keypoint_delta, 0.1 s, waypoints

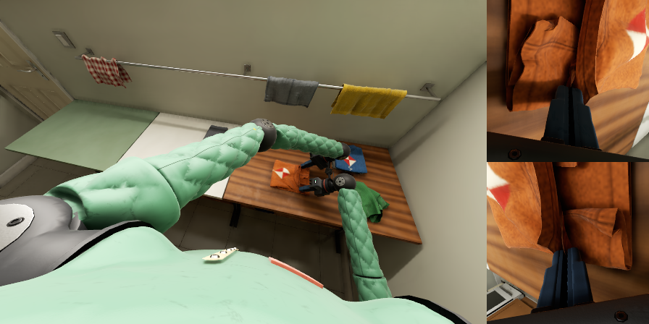R 311 791 393, -63 74 23, 74 66 -11, 3. L 350 791 544, -66 75 8, -72 -66 24, 2. Base. Camera 826, 0 81 59, 100 1 0

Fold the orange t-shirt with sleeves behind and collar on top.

R492492501504507500531522495 L493493503503505499530521490 B500500500
